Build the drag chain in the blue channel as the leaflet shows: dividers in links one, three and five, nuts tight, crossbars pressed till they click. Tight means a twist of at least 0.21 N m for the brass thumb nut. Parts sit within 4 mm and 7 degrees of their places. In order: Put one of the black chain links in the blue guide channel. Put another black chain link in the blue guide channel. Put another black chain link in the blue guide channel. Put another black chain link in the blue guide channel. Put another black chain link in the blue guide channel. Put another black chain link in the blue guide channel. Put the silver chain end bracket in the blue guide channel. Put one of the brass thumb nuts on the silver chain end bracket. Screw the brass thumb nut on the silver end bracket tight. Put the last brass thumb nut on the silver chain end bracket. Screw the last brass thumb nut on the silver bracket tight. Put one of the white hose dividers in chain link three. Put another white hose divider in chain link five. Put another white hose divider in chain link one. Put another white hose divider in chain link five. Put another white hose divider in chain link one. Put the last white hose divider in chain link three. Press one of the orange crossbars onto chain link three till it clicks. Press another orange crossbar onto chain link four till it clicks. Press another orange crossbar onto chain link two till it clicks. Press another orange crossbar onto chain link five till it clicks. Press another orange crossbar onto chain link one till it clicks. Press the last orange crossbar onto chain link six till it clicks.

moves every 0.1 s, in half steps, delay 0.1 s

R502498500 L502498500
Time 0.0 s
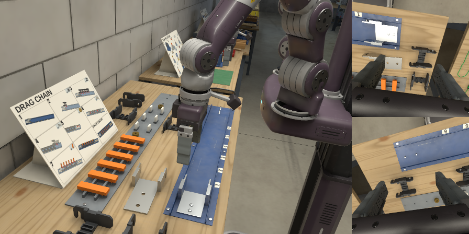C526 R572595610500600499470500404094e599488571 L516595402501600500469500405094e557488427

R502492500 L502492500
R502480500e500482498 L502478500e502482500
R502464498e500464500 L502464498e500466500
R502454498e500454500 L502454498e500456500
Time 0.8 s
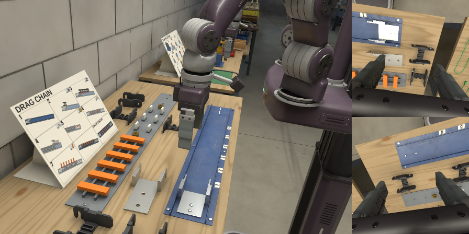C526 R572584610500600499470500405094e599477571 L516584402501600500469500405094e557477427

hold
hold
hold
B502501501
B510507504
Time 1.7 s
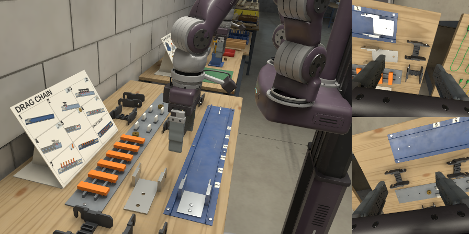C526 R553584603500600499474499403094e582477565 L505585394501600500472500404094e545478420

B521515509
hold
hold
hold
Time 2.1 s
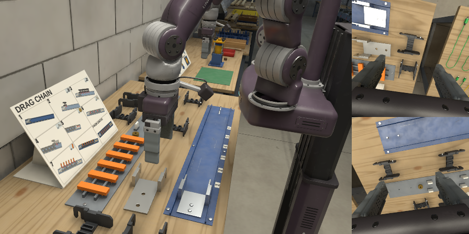C526 R545584600500600500475500403094e575477562 L500585390501600500474500403094e542477417

hold
hold
hold
hold
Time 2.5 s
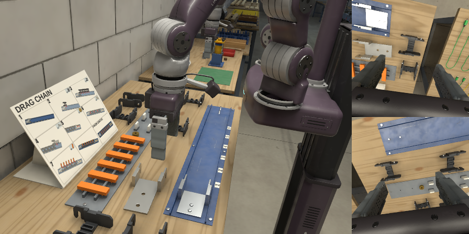C526 R545584600500600499475500403094e575477562 L500585390501600500474500403094e541478417

R506498500
hold
hold
L480524502500518500462
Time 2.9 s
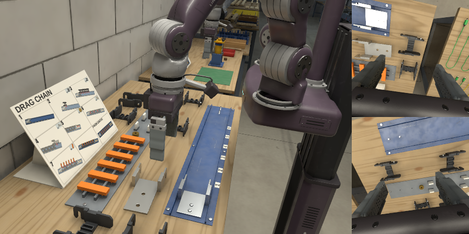C526 R546584601500600499475499403094e575477562 L501584390501600500474500403094e541478417

L454552504500538500500
L437570507500552500500
L429580508500560502500
L427582508500562502500
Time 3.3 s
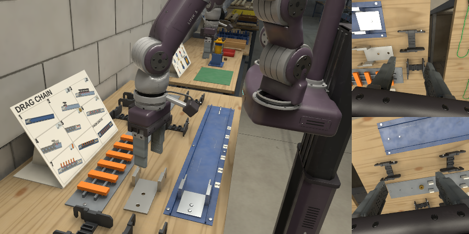C526 R545584600500600499475500403094e575477562 L488598392501600500443501418056e528488413

L427582508500564502500
L427584510500564502500
L427584510500564504500
L427584510500564504500
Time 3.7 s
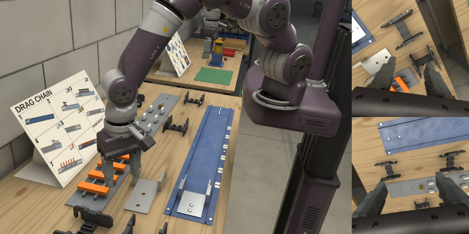C526 R545584601500600499475500403094e575477562 L473616393502600500412501452056e513506412

L427584510500564504500
L429584508500564504500
L433584509500562504500
L443580507500556504500
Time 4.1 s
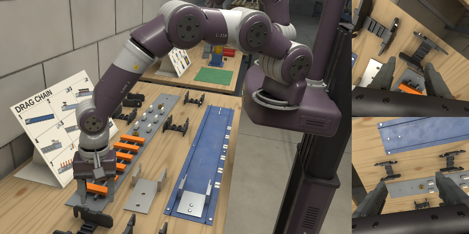C526 R545584600500600499475500403094e575477562 L457634395501600500400501496056e503527412

L455572506500550504500
L474554504500536504500
L488536501500524504500
L498516500
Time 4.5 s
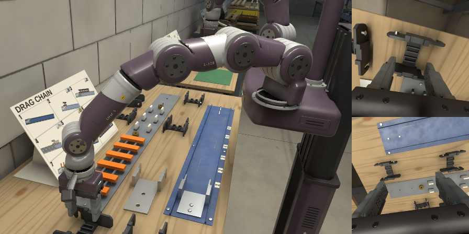C526 R545584600500600499475500403094e575477562 L451646396501600500403500524056e500543413

L500504500
hold
hold
L502498500
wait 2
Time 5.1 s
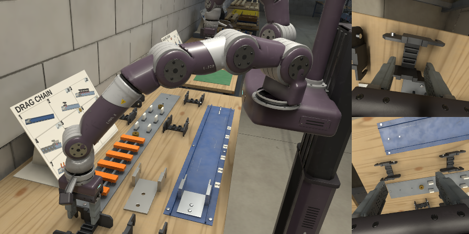C526 R545584600500600499475500403094e575477562 L450647396500600500403500525056e500544413

L504496500
hold
hold
hold
L500516498500502500500
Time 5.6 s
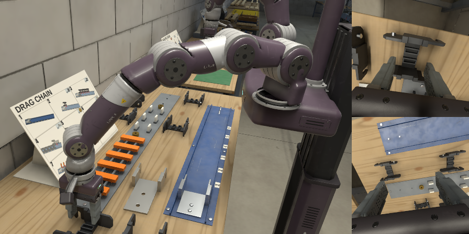C526 R545584600500600499475500403094e575477562 L451647396500600500403500525056e500544413

L500536498
L500550500500502500500
L500552500
L504544500
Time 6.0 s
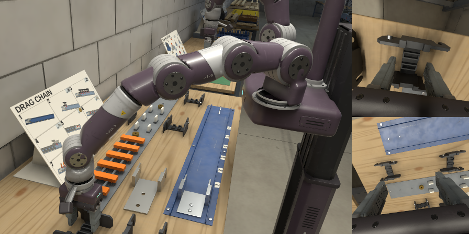C526 R545584600500600499475500403094e575477562 L450657396500600500404500527056e500555413

L502530500
L502514500
hold
hold
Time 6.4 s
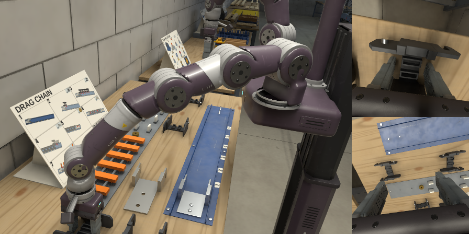C526 R545584600500600499475500403094e575477562 L450661396500600500404500527056e501559413

R502498500500500500462 L502498500500500500460
L502498500500500500460
L502498500500500500460
L502498500500500500490
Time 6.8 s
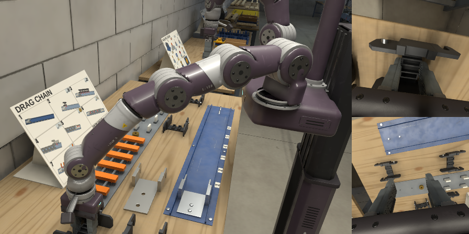C526 R545584600500600499475500403056e575477562 L450661396500600500404500527035e501559413

R500504498 L504492500500500500490
R491520483 L508468505500500500490
R479540466 L515442511500496500500
R468558451 L538434529498480500500
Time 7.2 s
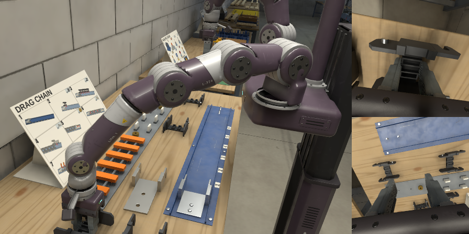C526 R543589597501600500475500403056e572479563 L452655397499600500403499526035e500551413

R462570445 L562442547498464500500
R461574441 L579460561498456498500
R463572439 L587480565498452498500
R461572439 L589492567498452498500
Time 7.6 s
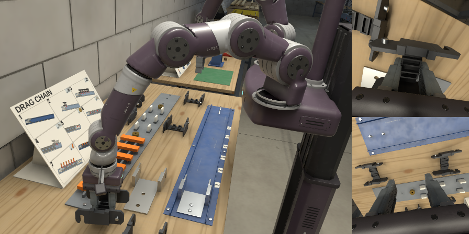C526 R535604585501600500475500403056e561486563 L466647408499600498400499496035e502530419

R459574439 L591494567498452498500
R459572439500500504500 L589496565498454498500
R459574437 L591496565498452498500
R459572439 L589496565498452498500
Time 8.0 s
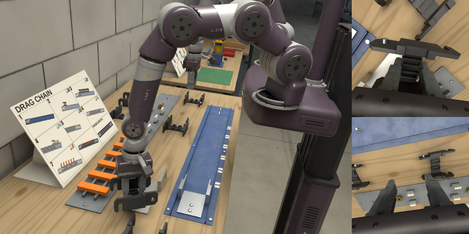C526 R526620572501600500475500403056e547497560 L484647422500600496407499462035e505523428

R459574439 L591496567498452498500
R461574441500500502500 L591496567500454498500
R464576443 L593496568500452498500
R470570453 L593498568498452498500
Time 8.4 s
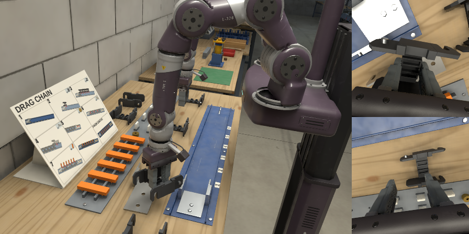C526 R517636559501600500475500403056e535511553 L503646436503600495426498432035e515520440

R477562466 L593498568498452498500
R488546479 L593496568500454498500
R497530490 L589496565502454496500
R500514496 L582498559502458496500
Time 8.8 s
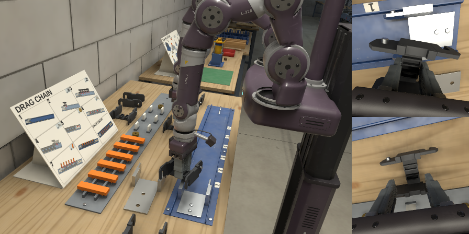C526 R514647555501600500475500403056e530521550 L521646451505600494454497411035e529520451

R500504500 L570500550500466498500
L553500536500474498500
L534498521502482498500
L517498509
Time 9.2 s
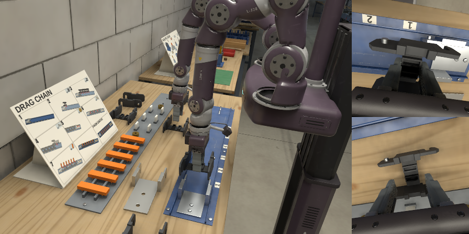C526 R514647555500600500475500403056e530522550 L532645459507600495472497404035e534519459

hold
L504500498
R502498498
hold
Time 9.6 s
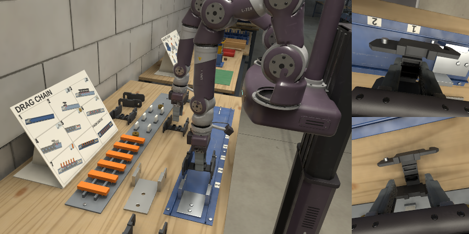C526 R514647555500600500475500403056e530522550 L533646459508600496473498404035e533519460

hold
hold
R502496498
hold
hold
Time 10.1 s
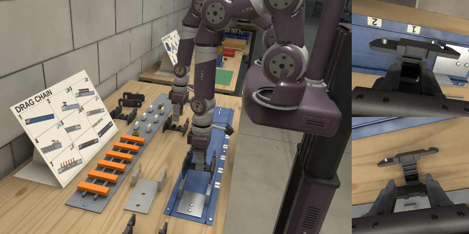C526 R514647554500600500475500403056e530522550 L533646459508600496473498404035e533519460

hold
R500518500 L502510500
R498538500 L502520502
R498552498 L506516500
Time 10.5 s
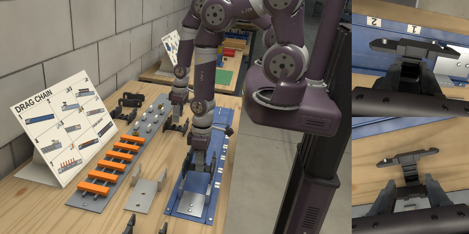C526 R514651554500600500475500403056e529526551 L533648459508600496473498404035e532521460

R500552498 L506504498
R504544498 L506506498504500506500
R504528500e496520502 L502514500505500510500e523516488
R502514500 L502522498505500510500
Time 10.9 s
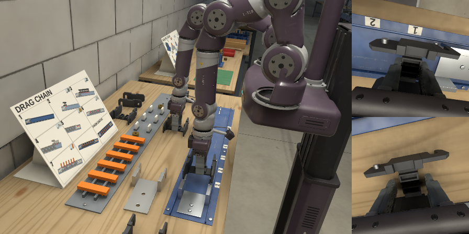C526 R514661554500600500475500403056e527535551 L533651460504600498473499404035e536524459

L500526498505500508500e485528507
Re498500500 L500530498e471532516
L500534498500500502500
L500528500500500502500e481530513
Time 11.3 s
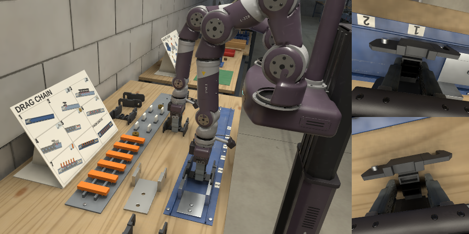C526 R513661554500600500475500403056e527536551 L533658459501600500473500404035e533530460

Re498500500 L504518498e483520511
L504508498
hold
hold
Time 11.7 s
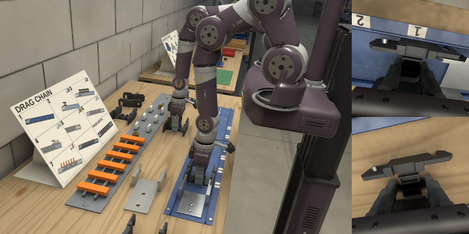C526 R514661554500600500475500403056e527535551 L533660459500600500473500404035e531533461

hold
R500498498500500500460 L500502500500500500521
R502498498500500500460
R502498500500500500460
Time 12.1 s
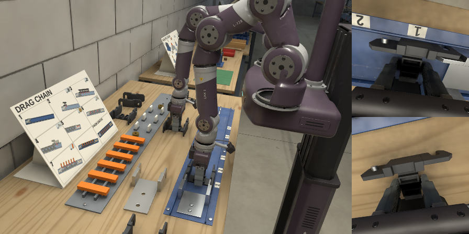C526 R514661554500600500475500403036e526535551 L533660459500600500473500404056e530533461

R502498500500500500490
R502494500500500500490e502500500 L502476498e496478502
R502486498500500500490 L502438498
R505476484500504500500 L487428481
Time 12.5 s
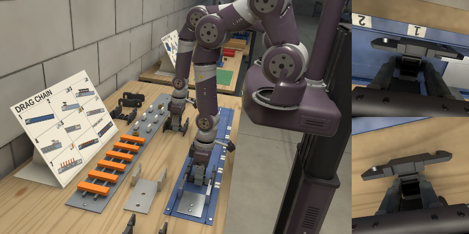C526 R513660554500600500475500403036e527534551 L533654459500600500473500404056e531527461

R516472455500512500500 L468454443
R522470428502518498500e505472440 L451478414
R530474404502524496500e510476421 L444492403
R535478392502526494500e513480409 L442498401e461498411
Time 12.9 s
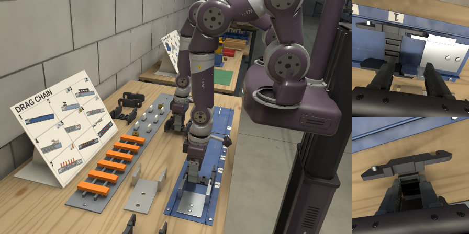C526 R517655541501600501463501407036e528529540 L524648445500600501473501404056e526521444

R539480389500526494500e514480405 L444498403e453500414
R541482391498524496500e507482406 L443500405
R543482393498522496500e500490450 L443500407e472504422
R541482395498510494500 L443498407
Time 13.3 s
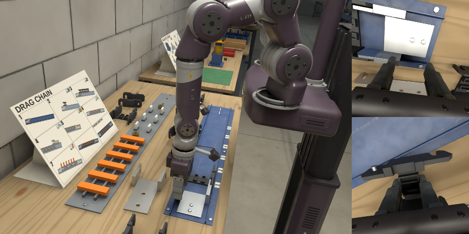C526 R525651518505600501447503415036e531524520 L512648424500600500473500404056e519521426

R537482395500494494500 L443498405
R532482396500478496500 L442498403
R532480402500468496500 L442498403
R532480406500466494500e524492454 L447498409e486518445
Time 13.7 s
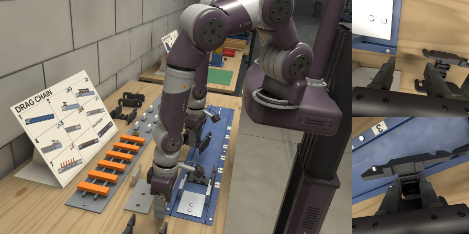C526 R533648497508600503458506409036e536521500 L499648404500600501473501404056e517524413

R529484414498468494500e541494437 L452496420498498500500
R524486430500476496500 L463498439
R518490453500486498500 L475498458
R510492473 L486496477498500502500
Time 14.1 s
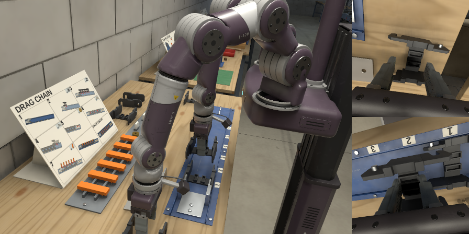C526 R537645482510599505475508404036e544520489 L491648391501600501474501403056e516527405

hold
hold
L502498500
hold
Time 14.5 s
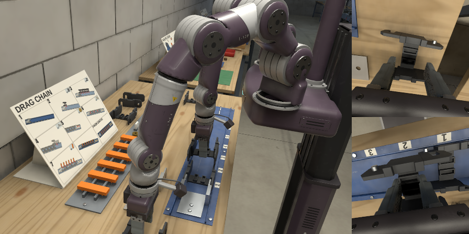C526 R538645481510599505475507403036e544520488 L490648390500600500474500403056e515527405

hold
hold
hold
hold
R506504506500498500500 L506514506
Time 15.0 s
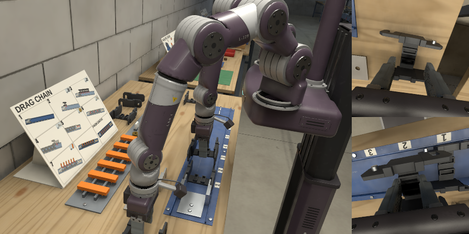C526 R538645481510599505475507403036e544520488 L490648389500600500474500403056e515527405

R509508511 L507532509
R507512509 L506546506
R504514504 L502548502
R504510500 L502540502
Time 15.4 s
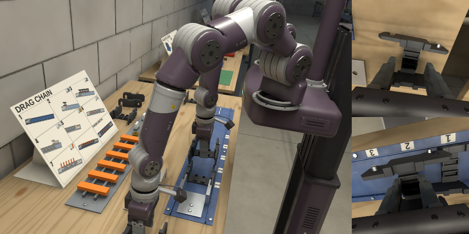C526 R539647482510599505476507403036e543522488 L490656390501600500474500403056e514536404

R508504499500500502500 L502524502
R508508501495500508500 L504510502
R506518502493500513500
R502526504493500513500
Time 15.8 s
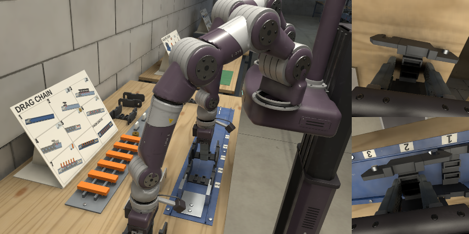C526 R539650482507600503476505403036e544524487 L491661390500600500474500403056e514539404

R500530502495498512500 L502498500
R500534500
R502534500
R504528502
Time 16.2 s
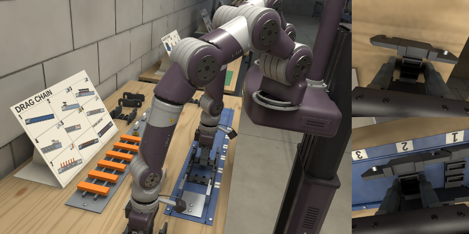C526 R539657482500600501476501403036e545531487 L491661390500600500474500403056e514539404

R504518502
R504508502
hold
hold
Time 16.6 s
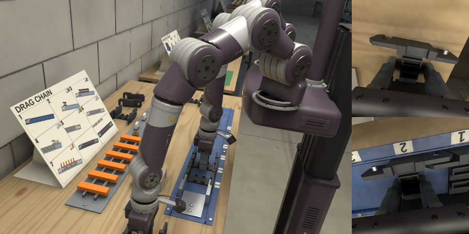C526 R539661482500600500476500403036e545534487 L491661390500600500474500403056e514539404

hold
R504502502500500500521 L502498502500500500460
L502498502500500500460
L502496500500500500460
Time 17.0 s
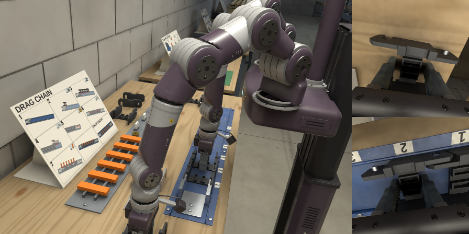C526 R539661482500600501476501403057e545534487 L491661390500600500474500403056e514539404

R502498500 L502496500
L502498502500500500460
L502498502500500500490
R502476502 L504482504500500500490
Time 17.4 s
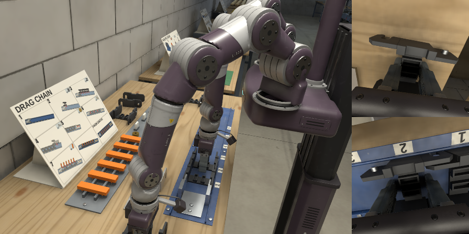C526 R539661482500600501476501403057e545534487 L491661390500600500474500403035e514539404

R502438502 L505452510500500500490
R502426526498514500500 L514432529500516502500
R505450569500536500500 L528430556502544500500
R506478605500554500500 L538444579502566500500
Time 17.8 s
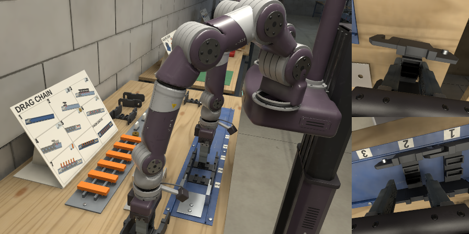C526 R539649488500600500465500406057e546523494 L493650396499600500460500408035e515527408

R503492619500564500500 L545468594502576500500
R505498619500566500500 L548488600504578500500
R507500619500568500500 L548496600504580498500
R507500617502568500500 L548498598504578498500
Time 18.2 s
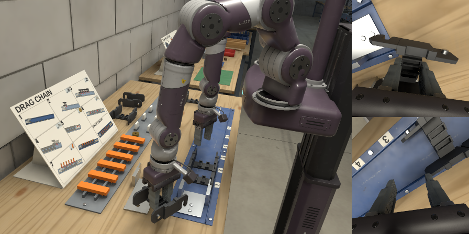C526 R539648512500600499426500433057e550522516 L502646417500600502417501444035e517520420

R507500617502566500500 L550498600504578498500
R509502619502566500500 L550498600504578498500
R507502619502566502500 L550498602504578498500
R509502619502568500500 L550498602504578498500
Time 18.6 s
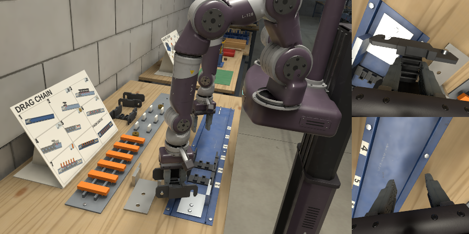C526 R539648536500600499403500475057e551522536 L513646437503600503400503498035e524520437

R509500617502568500500 L550496600504578496500
R509500617504566500500e483498557 L550496600504580496500e534500577
R507500617504566500500 L550498600504580496500e532500579
R507502617502568500500 L550498598504578496500
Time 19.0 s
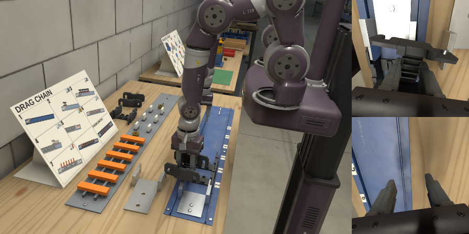C526 R539648561499600499403500523057e552522555 L523646458506600501415505553035e530519454

R507502619502568498500 L548498598502578496500
R505500607502560498500 L545496588502570496500
R505498583502546500500 L535496569502556496500
R505496565504538500500 L528498554502546496500
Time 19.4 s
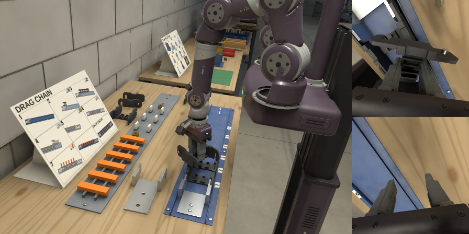C526 R539649582500600499421501561057e554524570 L532645476508600498451506587035e537520470

R504496556504536500500 L524498548502540498500
R500498554502532500500 L523498544502536498500
R502500546500528500500 L519498540502532498500
R505498543500524500500 L519498536500530498500
